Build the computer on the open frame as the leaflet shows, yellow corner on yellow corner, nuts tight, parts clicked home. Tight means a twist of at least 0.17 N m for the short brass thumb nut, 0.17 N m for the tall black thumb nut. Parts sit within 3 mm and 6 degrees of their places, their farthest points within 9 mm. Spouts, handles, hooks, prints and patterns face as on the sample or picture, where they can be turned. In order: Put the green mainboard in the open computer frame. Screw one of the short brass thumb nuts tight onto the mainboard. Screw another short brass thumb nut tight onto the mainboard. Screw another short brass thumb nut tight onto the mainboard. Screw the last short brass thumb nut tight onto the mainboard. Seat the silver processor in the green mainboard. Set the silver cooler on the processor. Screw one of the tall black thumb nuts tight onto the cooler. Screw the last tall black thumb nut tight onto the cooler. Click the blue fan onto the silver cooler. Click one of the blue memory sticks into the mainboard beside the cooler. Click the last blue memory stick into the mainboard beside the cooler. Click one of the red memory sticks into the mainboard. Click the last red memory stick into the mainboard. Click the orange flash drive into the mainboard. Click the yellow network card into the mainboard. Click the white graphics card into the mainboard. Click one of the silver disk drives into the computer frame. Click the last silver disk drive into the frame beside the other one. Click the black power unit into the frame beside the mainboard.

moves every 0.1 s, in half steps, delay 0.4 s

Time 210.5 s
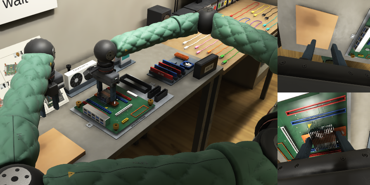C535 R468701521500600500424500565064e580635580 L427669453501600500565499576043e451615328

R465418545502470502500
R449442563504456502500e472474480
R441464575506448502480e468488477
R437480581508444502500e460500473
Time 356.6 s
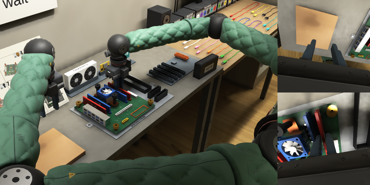C535 R480701534500600500565499576013e595644588 L427669453501600500565500576043e451616328

R504470502500498500500
R508440506500494500500
R522424520500478502500
R539428539500460500500
R555444555500446500500
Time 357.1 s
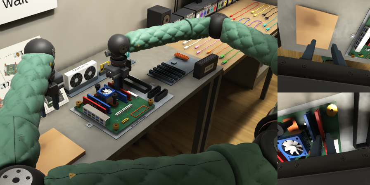C535 R481700534500600501565499576013e595644588 L427669453501600500565499576043e451616328

R561462563500436500527
R563476567500432500500
R563484565500432498500
R563490567500432498500e564500517
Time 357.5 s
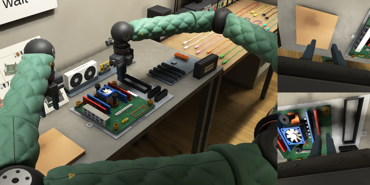C535 R485686539500600501552500586013e600638591 L427669453501600500565499576043e451616328

R563492565500432500500e568500515
R563494565500432500500e562502511
R565498569500432500500
R563500565500434500500
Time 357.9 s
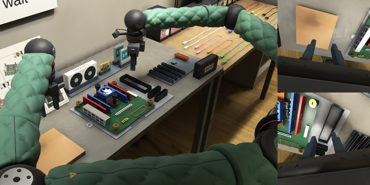C535 R496681551499600501510499599040e617636596 L427669453500600500565500576043e451616328

R563500567500432500500
R561502565500432500500
R563504565500432498500
R563506565502432498500e554502501
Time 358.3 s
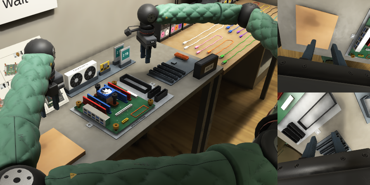C535 R511680568500600500454500589040e634635599 L427669453500600500565499576043e451616328

R561506565502432500500e554500499
R561508565500432500500
R561510563500432500500
R563512565500432500500
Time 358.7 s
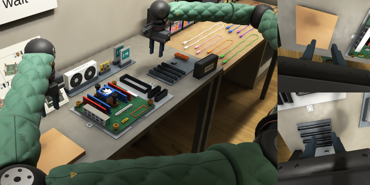C535 R523681581499600500419500559040e650637601 L427669453500600500565500576043e451616328

R563514565500432500500
R563518565500432500500
R561520565500432500500
R561526565502432500500e536506493
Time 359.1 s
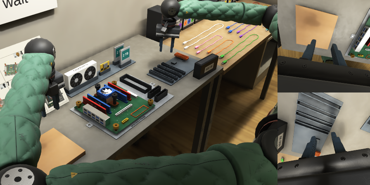C535 R538683598500600500400500505040e665637600 L427669453500600500565500576043e451616328

R557532559502436500500e532504493
R543534545502450500500e516504496
R529534529502468498500e506512498
R514518510500484498500e492510502
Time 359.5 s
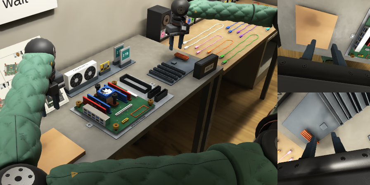C535 R551688613499600499411499455040e677639598 L427669453500600500565500576043e451616328

hold
R500496498
hold
hold
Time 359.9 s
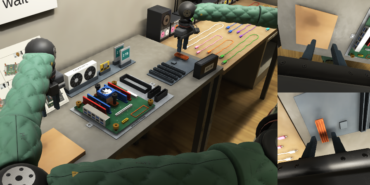C535 R561696623500600500434500425040e685640596 L428669453500600500565500576043e451616328

hold
R498496496
R498494494
R498494494
hold
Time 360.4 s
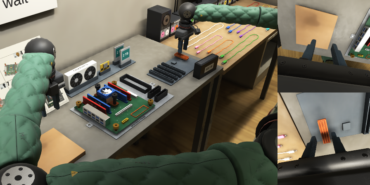C535 R561697624500600500435500424040e685640596 L427669453500600500565500576043e451616328

hold
R502514496
R502530496502500502500
R500532496
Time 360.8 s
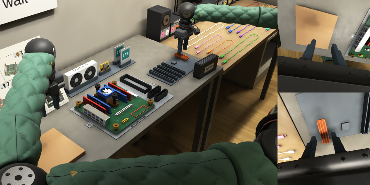C535 R561697624500600500435500424040e685640597 L427669453500600500565500576043e451616328

R500524496
R500512498
hold
hold
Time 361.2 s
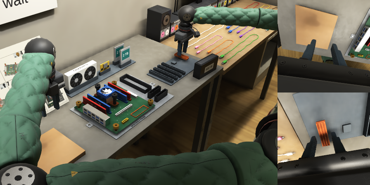C535 R561701623499600500435500424040e685641596 L427669453500600500565500576043e451616328

R500496496500500500460
hold
hold
hold
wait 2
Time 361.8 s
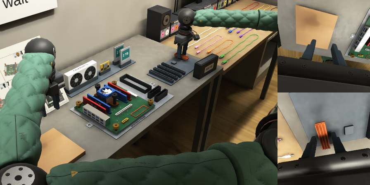C535 R561704623499600500435500424040e685642596 L427669453500600500565500576043e451616328

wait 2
R498468492500502500500
R492438480500506500500
R483422458500514500500
R471418437500522500500
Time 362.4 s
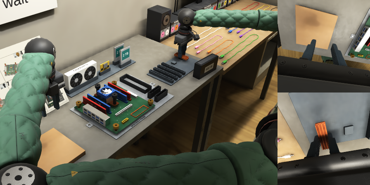C535 R561704623499600500435500424022e685642596 L427669453500600500565500576043e451616328

R463424421500528498500e456482511
R459432415500532498500e448482513
R458442411500534500500e444486511
R458448407498534500500e442492511
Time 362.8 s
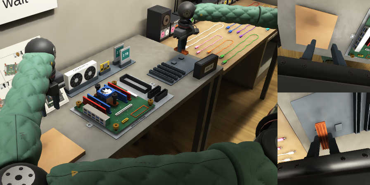C535 R558692617499600500430500429022e684640597 L427669453500600500565500576043e451616328

R454450403498534500500e434484511
R454456403500536500500
R454460401500536500500
R454464399498536502500
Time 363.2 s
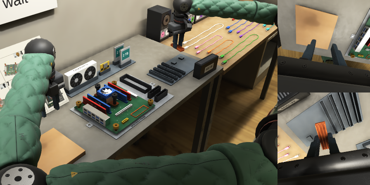C535 R549678599500600501415500448022e677636598 L427669453500600500565500576043e451616328

R454468399500538502500
R454470401500538500500
R452474399498538500500e410484500
R454480399498538500500e408482496
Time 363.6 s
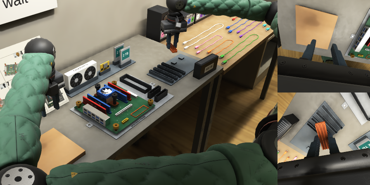C535 R539670577500600501404500473022e664632600 L427669453500600500565500576043e451616328

R454484401500538500500e408486494
R454486399500538500500e402492490
R454490399500538502500e402494486
R454498401500538502500e404490482
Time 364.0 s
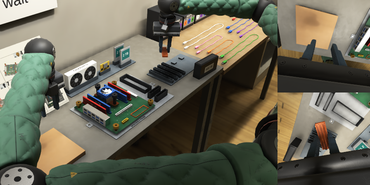C535 R528664555500600500400500502022e647629600 L427669453500600500565500576043e451616328

R454506401498538500500
R456514403498536500500
R460532409500534502500
R463550417500532502500
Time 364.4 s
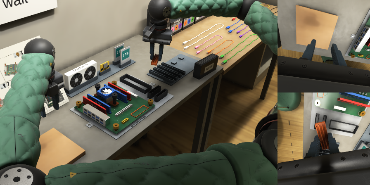C535 R518662533500600501405500530022e627625598 L427669453501600500565500576043e451616328

R471572435498526500500
R481590458498518500500e452546483
R492602476500510502500
R498602490
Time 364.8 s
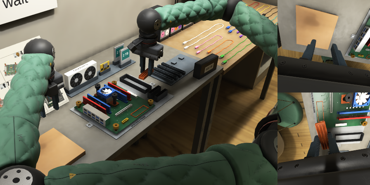C535 R508668512500600501417500555022e607624592 L427669453501600500565499576043e451616328

R502586498
R502564500
R502532500
hold
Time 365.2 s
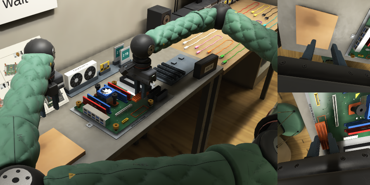C535 R504689503500600500424500565022e596633589 L427669453501600500565500576043e451616328

hold
hold
hold
hold
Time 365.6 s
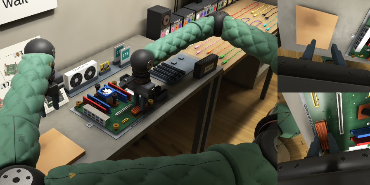C535 R503701503500600500424500565022e596642589 L427669453501600500565500576043e451616328

R504498502
R506498504
hold
hold
hold
